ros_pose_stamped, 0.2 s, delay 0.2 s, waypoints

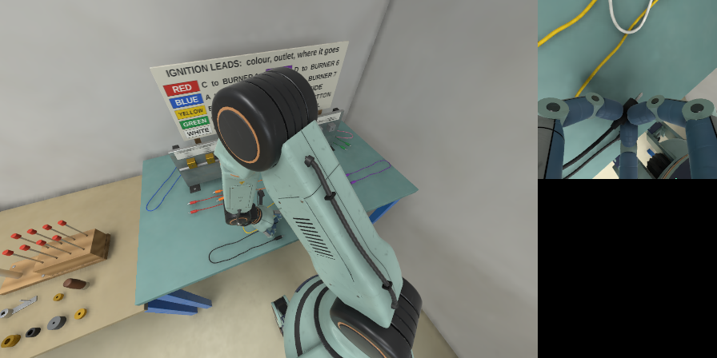R 320 39 869, 4 -52 -85, -84 -48 25, 8, tips 0 -14 133, 8 5 129, -11 8 133. Base. Camera 40 181 1547, 57 -24 -78, -38 -92 0
pose: {position: {x: 0.3204, y: 0.0392, z: 0.8690}, orientation: {x: 0.847, y: -0.458, z: 0.144, w: 0.228}}
gripper: {position: 0.0081}
thumb: {thumb_x: 0.0000, thumb_y: -0.0138, thumb_z: 0.1327}
index: {index_x: 0.0078, index_y: 0.0047, index_z: 0.1292}
middle: {middle_x: -0.0107, middle_y: 0.0080, middle_z: 0.1330}
base: {forward: 0.0000, left: 0.0000, turn_left: 0.000}

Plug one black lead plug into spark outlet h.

pose: {position: {x: 0.3250, y: 0.0373, z: 0.8840}, orientation: {x: 0.846, y: -0.459, z: 0.145, w: 0.229}}
gripper: {position: 0.0000}
thumb: {thumb_x: 0.0000, thumb_y: -0.0093, thumb_z: 0.1299}
index: {index_x: 0.0059, index_y: 0.0040, index_z: 0.1288}
middle: {middle_x: -0.0040, middle_y: 0.0020, middle_z: 0.1277}
base: {forward: 0.0000, left: 0.0004, turn_left: 0.000}
